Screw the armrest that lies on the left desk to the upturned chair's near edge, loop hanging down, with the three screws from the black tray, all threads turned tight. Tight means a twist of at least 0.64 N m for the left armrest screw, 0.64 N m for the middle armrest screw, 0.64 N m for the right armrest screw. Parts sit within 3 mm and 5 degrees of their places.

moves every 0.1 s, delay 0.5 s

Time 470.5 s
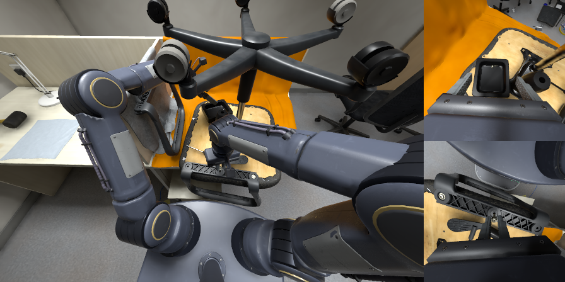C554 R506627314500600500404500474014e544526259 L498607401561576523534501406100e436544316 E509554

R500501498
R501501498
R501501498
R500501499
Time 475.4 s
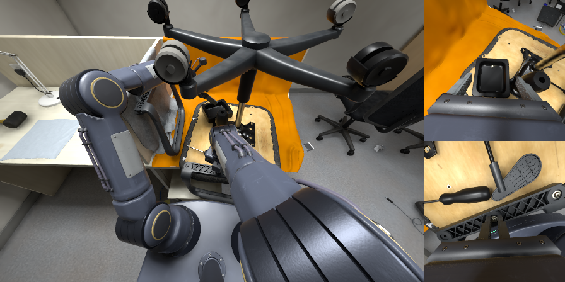C554 R506635313500600499576500435014e516532250 L498608401561576523534500406100e436544317 E509554

R501501501501554500500e498501501
R501501500500532500500
R501501500500512500500
R501498500
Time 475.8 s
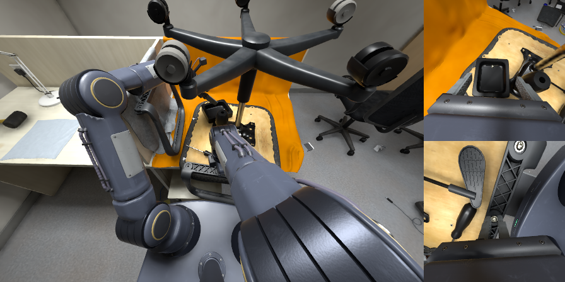C554 R506634314500600499501499400014e516532250 L498608401561576523534500406100e436544317 E509554

R501496500
R501496500
hold
hold
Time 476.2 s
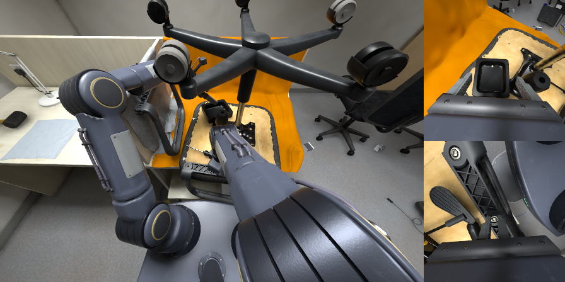C554 R506635314500600500443500418014e515532250 L498607401561576523534500406100e436544317 E509554

hold
hold
R501497499500500499510
R501498499
hold
